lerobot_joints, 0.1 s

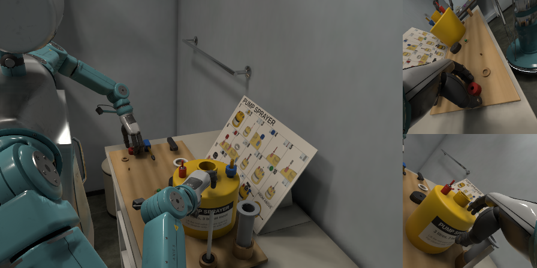R joints 34 45 -58 136 4 -50 46, 422 -49 166, 41 32 -85, 67 53 52, 70, tips 15 4 124, 24 89 125, 7 89 126. L joints 70 86 -101 84 140 -50 -102, 347 475 34, 0 0 -100, -36 93 0, 48, tips 15 -15 124, 24 -79 125, 6 -79 125. Torso joints 326. Base. Camera 143 -644 696, 36 81 -47, 92 -39 5
{"right_j1.pos": 33.7, "right_j2.pos": 44.6, "right_j3.pos": -57.9, "right_j4.pos": 135.7, "right_j5.pos": 4.1, "right_j6.pos": -49.6, "right_j7.pos": 46.0, "right_grip.pos": 73, "right_thumb_x.pos": 15.2, "right_thumb_y.pos": 4.2, "right_thumb_z.pos": 124.3, "right_index_x.pos": 24.3, "right_index_y.pos": 89.3, "right_index_z.pos": 125.5, "right_middle_x.pos": 6.6, "right_middle_y.pos": 89.1, "right_middle_z.pos": 125.5, "left_j1.pos": 69.8, "left_j2.pos": 85.6, "left_j3.pos": -100.9, "left_j4.pos": 83.6, "left_j5.pos": 140.0, "left_j6.pos": -50.5, "left_j7.pos": -102.2, "left_grip.pos": 50, "left_thumb_x.pos": 15.2, "left_thumb_y.pos": -15.3, "left_thumb_z.pos": 124.4, "left_index_x.pos": 23.8, "left_index_y.pos": -78.6, "left_index_z.pos": 125.3, "left_middle_x.pos": 6.2, "left_middle_y.pos": -78.7, "left_middle_z.pos": 125.1, "t1.pos": 325.9, "forward.pos": 0.0, "left.pos": 0.0, "turn_left.pos": 0.0}

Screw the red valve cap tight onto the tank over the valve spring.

{"right_j1.pos": 33.7, "right_j2.pos": 44.6, "right_j3.pos": -57.9, "right_j4.pos": 135.7, "right_j5.pos": 4.1, "right_j6.pos": -49.6, "right_j7.pos": 46.0, "right_grip.pos": 72, "right_thumb_x.pos": 15.4, "right_thumb_y.pos": 4.5, "right_thumb_z.pos": 124.0, "right_index_x.pos": 24.3, "right_index_y.pos": 89.1, "right_index_z.pos": 125.5, "right_middle_x.pos": 6.5, "right_middle_y.pos": 88.8, "right_middle_z.pos": 125.4, "left_j1.pos": 69.8, "left_j2.pos": 85.6, "left_j3.pos": -100.9, "left_j4.pos": 83.7, "left_j5.pos": 139.9, "left_j6.pos": -50.4, "left_j7.pos": -102.2, "left_grip.pos": 47, "left_thumb_x.pos": 15.2, "left_thumb_y.pos": -18.3, "left_thumb_z.pos": 124.4, "left_index_x.pos": 23.8, "left_index_y.pos": -75.5, "left_index_z.pos": 125.3, "left_middle_x.pos": 6.2, "left_middle_y.pos": -76.7, "left_middle_z.pos": 125.1, "t1.pos": 326.0, "forward.pos": 0.1, "left.pos": 0.0, "turn_left.pos": 0.0}
